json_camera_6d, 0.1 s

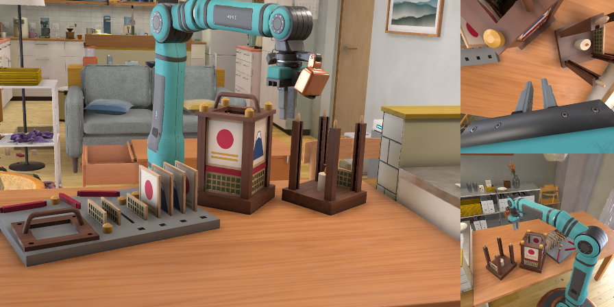R 144 -100 1463, -2 97 24, 76 -14 63, 18. Camera 519, 3 -97 -24
{"arm": {"position": [0.144, -0.100, 1.463], "rotation": [-0.648, -0.197, 0.736, 0.761, -0.142, 0.632], "gripper": 0.018}}

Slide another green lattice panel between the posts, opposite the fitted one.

{"arm": {"position": [0.084, -0.080, 1.429], "rotation": [-0.628, -0.198, 0.753, 0.778, -0.125, 0.616], "gripper": 0.018}}
